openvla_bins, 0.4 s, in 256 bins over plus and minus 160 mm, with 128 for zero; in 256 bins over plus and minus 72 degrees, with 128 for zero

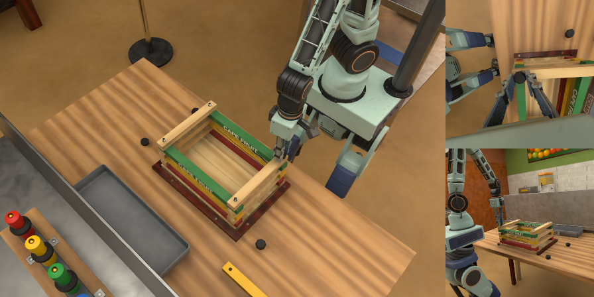R 174 10 1185, 1 58 81, -53 69 -49, 28. Base. Camera 1154, -1 -58 -81

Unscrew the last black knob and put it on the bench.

128 128 128 127 80 61 3 128 128 128
